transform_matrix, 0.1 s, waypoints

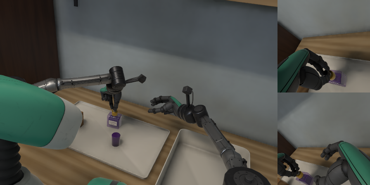R 679 -226 142, 3 91 -41, 100 -3 0, 50, tips 15 15 124, 23 79 126, 7 79 126, -10 40 66, -22 39 60. L 675 -62 108, 3 -3 -100, -85 -52 -1, 5, tips 15 -36 124, 24 -58 126, 5 -54 125, -10 -43 56, -22 -41 51. Base. Camera -111 -278 638, 87 13 -48, 19 -98 9
right matrix: 0.012 1.000 0.027 0.679 0.408 -0.030 0.913 -0.226 0.913 0.000 -0.408 0.142; gripper: 0.050; thumb: 0.015 0.015 0.124; index: 0.023 0.079 0.126; middle: 0.007 0.079 0.126; ring: -0.010 0.040 0.066; little: -0.022 0.039 0.060
left matrix: 0.518 -0.855 0.032 0.675 -0.854 -0.519 -0.034 -0.062 0.046 -0.010 -0.999 0.108; gripper: 0.005; thumb: 0.015 -0.036 0.124; index: 0.024 -0.058 0.126; middle: 0.005 -0.054 0.125; ring: -0.010 -0.043 0.056; little: -0.022 -0.041 0.051
base: 0.000 0.000 0.000

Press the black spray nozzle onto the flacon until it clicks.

right gripper: 0.051; little: -0.021 0.039 0.059
left matrix: 0.506 -0.862 0.031 0.675 -0.862 -0.507 -0.035 -0.062 0.046 -0.009 -0.999 0.108; gripper: 0.006; thumb: 0.015 -0.035 0.124; index: 0.024 -0.060 0.126; middle: 0.005 -0.055 0.124; ring: -0.010 -0.043 0.055; little: -0.021 -0.040 0.053
base: 0.000 0.000 -0.001
